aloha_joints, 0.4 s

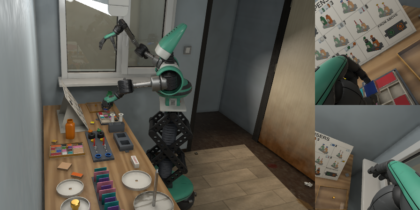R joints 108 44 -57 93 74 -108 42, 501 -203 522, 0 0 -100, 100 -1 0, 96, tips 15 -12 123, 21 106 124, 4 106 125, -13 107 122, -28 104 102. L joints 84 5 -110 92 32 -88 124, 489 -65 72, 23 -2 -97, -91 -37 -20, 12, tips 15 -28 124, 15 -66 125, 7 -45 63, -10 -42 57, -22 -42 51. Torso joints 299. Base. Camera 170 1983 933, -4 -93 -36, -100 1 9
[1.469, 0.096, -1.925, 1.608, 0.561, -1.534, 2.160, 0.13, 0.015, -0.028, 0.124, 0.015, -0.066, 0.125, 0.007, -0.045, 0.063, -0.010, -0.042, 0.057, -0.022, -0.042, 0.051, 1.891, 0.762, -0.987, 1.619, 1.285, -1.880, 0.735, 1.00, 0.015, -0.012, 0.123, 0.021, 0.106, 0.124, 0.004, 0.106, 0.125, -0.013, 0.107, 0.122, -0.028, 0.104, 0.102, 0.299, 0.000, 0.000, 0.000]

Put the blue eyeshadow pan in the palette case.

[1.425, 0.052, -1.951, 1.524, 0.520, -1.485, 2.165, 0.00, 0.016, -0.039, 0.121, 0.016, -0.056, 0.122, 0.007, -0.045, 0.063, -0.010, -0.042, 0.057, -0.021, -0.042, 0.051, 1.887, 0.764, -0.988, 1.621, 1.286, -1.878, 0.735, 1.00, 0.015, -0.012, 0.123, 0.021, 0.106, 0.124, 0.004, 0.106, 0.125, -0.013, 0.107, 0.122, -0.028, 0.104, 0.102, 0.300, 0.000, 0.000, 0.000]
